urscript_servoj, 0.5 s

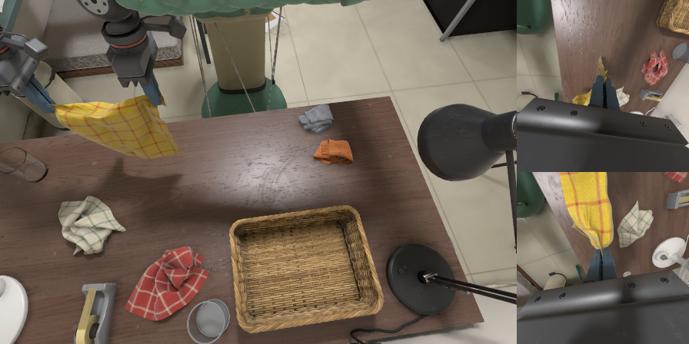R joints 105 76 -94 127 -88 91 -39, 613 -401 296, 15 0 -99, 99 0 15, 3. L joints 105 13 -93 110 94 -86 5, 614 -175 296, 15 0 -99, 99 -3 15, 3. Torso joints 588. Base. Camera 997 16 740, -40 2 -92, 9 100 -1
servoj([1.8307, 1.3278, -1.6385, 2.2134, -1.5404, 1.5828, -0.6844]) # right
rq_move(248) # right
servoj([1.8257, 0.2299, -1.6283, 1.9233, 1.6409, -1.5006, 0.0837]) # left
rq_move(249) # left
set_torso([0.588])
set_base([0.000, 0.000, 0.0000])

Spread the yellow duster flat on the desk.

servoj([1.8282, 1.1536, -1.6231, 2.1928, -1.6150, 1.5238, -0.5297]) # right
rq_move(253) # right
servoj([1.8626, 0.3975, -1.6560, 1.9921, 1.5569, -1.4882, 0.0128]) # left
rq_move(243) # left
set_torso([0.590])
set_base([0.000, 0.000, 0.0003])
